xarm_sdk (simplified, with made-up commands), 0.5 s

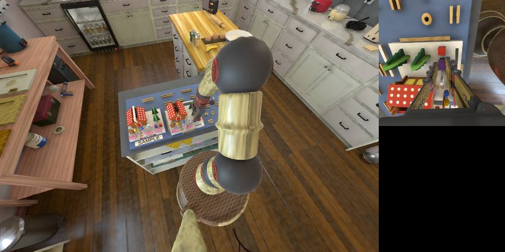R 397 -198 79, 13 6 -99, -93 35 -10, 18. Base. Camera 27 148 836, 39 -31 -87, -62 -79 0
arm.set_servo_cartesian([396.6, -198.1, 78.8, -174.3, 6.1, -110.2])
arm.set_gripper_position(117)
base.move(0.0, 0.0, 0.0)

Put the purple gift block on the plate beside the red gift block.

arm.set_servo_cartesian([394.9, -198.2, 68.9, -174.3, 6.1, -110.2])
arm.set_gripper_position(0)
base.move(-0.1, 0.0, 0.0)
